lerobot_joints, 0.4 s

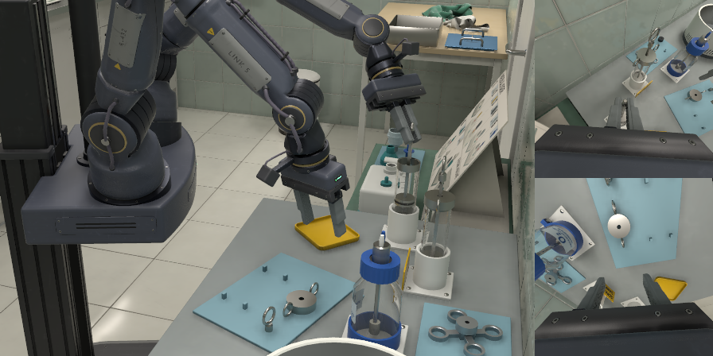R joints 13 16 -12 114 -7 33 -63, 418 -345 943, 23 11 -97, -66 75 -7, 63. L joints -36 56 -16 68 38 37 114, 607 -160 1027, 29 -62 -73, -91 -42 0, 8. Torso joints 535. Base. Camera 275 -1352 1486, 4 91 -41, 100 -4 1
{"right_j1.pos": 13.1, "right_j2.pos": 16.1, "right_j3.pos": -11.7, "right_j4.pos": 113.7, "right_j5.pos": -6.7, "right_j6.pos": 33.0, "right_j7.pos": -62.7, "right_grip.pos": 57, "left_j1.pos": -35.5, "left_j2.pos": 56.2, "left_j3.pos": -16.2, "left_j4.pos": 67.8, "left_j5.pos": 38.2, "left_j6.pos": 37.4, "left_j7.pos": 113.7, "left_grip.pos": 7, "t1.pos": 534.8, "forward.pos": 0.0, "left.pos": 0.0, "turn_left.pos": 0.0}

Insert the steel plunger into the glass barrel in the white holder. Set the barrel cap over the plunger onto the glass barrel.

{"right_j1.pos": 13.5, "right_j2.pos": 24.5, "right_j3.pos": -18.3, "right_j4.pos": 110.7, "right_j5.pos": -15.0, "right_j6.pos": 36.0, "right_j7.pos": -66.8, "right_grip.pos": 57, "left_j1.pos": -33.2, "left_j2.pos": 58.6, "left_j3.pos": -13.7, "left_j4.pos": 69.5, "left_j5.pos": 39.9, "left_j6.pos": 33.7, "left_j7.pos": 109.8, "left_grip.pos": 0, "t1.pos": 534.6, "forward.pos": -0.1, "left.pos": 0.0, "turn_left.pos": 0.0}
